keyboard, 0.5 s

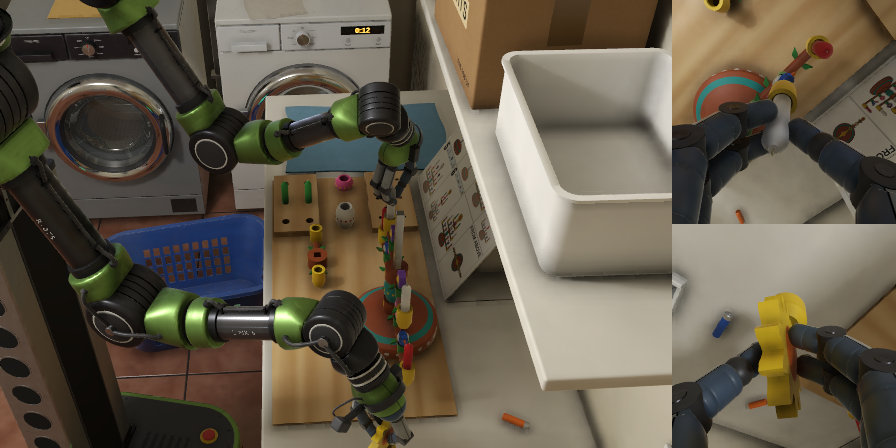R 72 1061 723, 11 99 11, -71 0 71, 11, tips 0 -16 146, 12 11 146, -12 14 145. L 109 980 1209, -6 100 1, 72 4 69, 5, tips 0 10 145, 12 -13 146, -12 -12 146. Base. Camera 1233, 0 66 75, 100 0 0

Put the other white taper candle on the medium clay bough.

R> x11 thumb 0 1 -1 middle 0 1 1 L> a1 f6 s1 x5 thumb 0 1 2 index 0 2 -1
